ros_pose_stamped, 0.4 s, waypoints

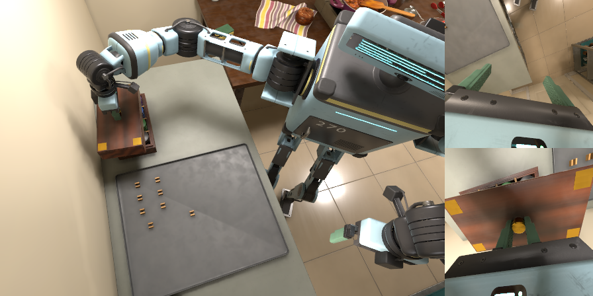R 278 -737 185, 1 0 -100, 84 54 1, 24. L 480 20 356, 0 -1 -100, 0 100 -1, 110. Base. Camera 657 -293 946, -45 -8 -89, -32 94 8
right_pose: {position: {x: 0.2781, y: -0.7365, z: 0.1848}, orientation: {x: 0.477, y: 0.879, z: 0.003, w: 0.004}}
right_gripper: {position: 0.0243}
left_pose: {position: {x: 0.4804, y: 0.0200, z: 0.3555}, orientation: {x: -0.002, y: 1.000, z: -0.003, w: 0.001}}
left_gripper: {position: 0.1100}
base: {forward: 0.0000, left: 0.0000, turn_left: 0.000}

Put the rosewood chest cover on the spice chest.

right_pose: {position: {x: 0.2453, y: -0.7728, z: 0.1732}, orientation: {x: 0.459, y: 0.888, z: 0.001, w: 0.003}}
right_gripper: {position: 0.0000}
left_pose: {position: {x: 0.4802, y: 0.0204, z: 0.3559}, orientation: {x: -0.001, y: 1.000, z: -0.003, w: 0.001}}
